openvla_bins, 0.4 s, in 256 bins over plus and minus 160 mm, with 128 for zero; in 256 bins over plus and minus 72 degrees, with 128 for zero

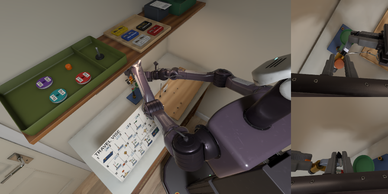R -53 -160 1066, -87 -2 50, 50 -3 87, 12. L -105 -149 999, 9 41 91, 97 15 -16, 22. Base. Camera 988, -5 -58 -81

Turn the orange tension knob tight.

128 128 128 128 128 128 1 131 130 127 132 168 184 1 128 128 128
